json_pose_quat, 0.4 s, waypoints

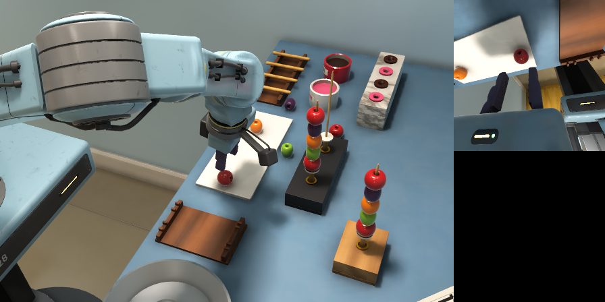R 423 275 80, -15 1 -99, -8 -100 0, 36. Camera 739 -334 740, -33 66 -68, 91 40 -5
{"arm": {"position": [0.423, 0.275, 0.080], "rotation": [0.002, -0.996, 0.040, 0.076], "gripper": 0.036}}

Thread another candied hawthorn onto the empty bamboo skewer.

{"arm": {"position": [0.417, 0.276, 0.028], "rotation": [0.002, -0.996, 0.044, 0.075]}}
